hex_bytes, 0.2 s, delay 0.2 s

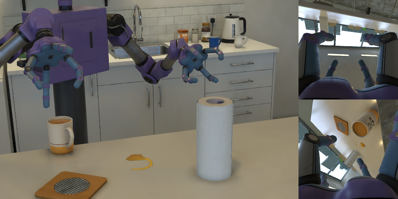R -301 383 1451, 31 66 -68, 85 12 51, 102, tips 0 -61 178, 146 0 157, 0 61 179, -146 0 157. L 231 449 1894, 39 16 -91, 51 79 35, 120, tips 0 70 178, 70 0 179, 0 -70 179, -70 0 179. Camera 1633, -1 29 96, 100 2 0

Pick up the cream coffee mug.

91281B82F8058EB8C67A38008008008008008008008008008008008008207B68F67518E76AC625800800800800800800800800800800800800
